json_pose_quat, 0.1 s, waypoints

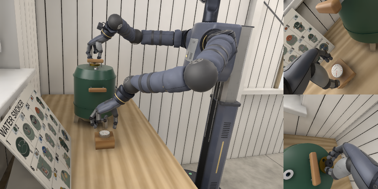R 611 -49 1078, 0 0 -100, 88 -47 0, 22, tips 15 28 124, 24 65 125, 6 66 125, -10 43 56, -22 42 51. L 527 236 843, 0 -1 -100, -100 7 0, 66, tips 15 -6 125, 23 -87 125, 6 -87 125, -10 -40 66, -22 -40 59. Base. Camera 474 1062 1251, -11 -95 -30, -99 9 8
{"right": {"position": [0.611, -0.049, 1.078], "rotation": [0.001, -0.858, -0.514, -0.001], "gripper": 0.022, "thumb": [0.015, 0.028, 0.124], "index": [0.024, 0.065, 0.125], "middle": [0.006, 0.066, 0.125], "ring": [-0.010, 0.043, 0.056], "little": [-0.022, 0.042, 0.051]}, "left": {"position": [0.527, 0.236, 0.843], "rotation": [0.003, 0.681, -0.733, 0.004], "gripper": 0.066, "thumb": [0.015, -0.006, 0.125], "index": [0.023, -0.087, 0.125], "middle": [0.006, -0.087, 0.125], "ring": [-0.010, -0.040, 0.066], "little": [-0.022, -0.040, 0.059]}, "base": [0.000, 0.000, 0.000]}

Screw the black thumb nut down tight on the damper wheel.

{"right": {"rotation": [-0.001, -0.838, -0.546, 0.000], "gripper": 0.023, "index": [0.024, 0.066, 0.125], "middle": [0.006, 0.067, 0.125], "ring": [-0.010, 0.043, 0.055], "little": [-0.021, 0.041, 0.052]}, "left": {"gripper": 0.065}, "base": [0.000, 0.000, 0.001]}
